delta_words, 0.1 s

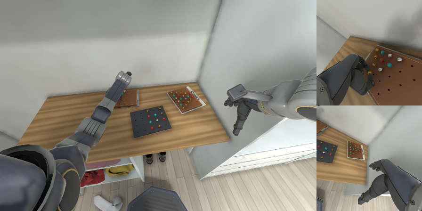R 247 322 236, 0 100 0, 18 0 98, 96, tips 15 -12 123, 21 106 124, 4 106 125, -13 107 122, -28 104 102. L -288 586 569, 0 100 0, 95 0 -30, 2, tips 19 -34 106, 19 -57 108, 7 -45 63, -10 -43 56, -22 -42 51. Base. Camera 619, 0 75 66, 100 0 0

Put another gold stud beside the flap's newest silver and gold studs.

R right 0 tipaway 0 L down 4 close 2t501495498i501504497m500500500r500501500l500500500 B500500500
